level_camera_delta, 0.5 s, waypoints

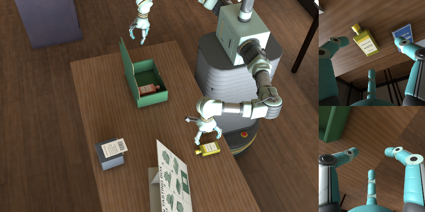R -105 1437 1608, -14 98 -13, -33 8 94, 61, tips 0 -38 147, 33 19 147, -33 19 147. L 241 1467 943, 8 100 3, -30 0 95, 101, tips 0 59 147, 51 -29 147, -51 -29 147. Base. Camera 1586, 1 80 61, 100 -1 0

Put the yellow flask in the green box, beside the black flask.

R500500499500500500499t500500500i500500499m500500500 L529539464500500499501t500500500i500500500m500500500 B499500501
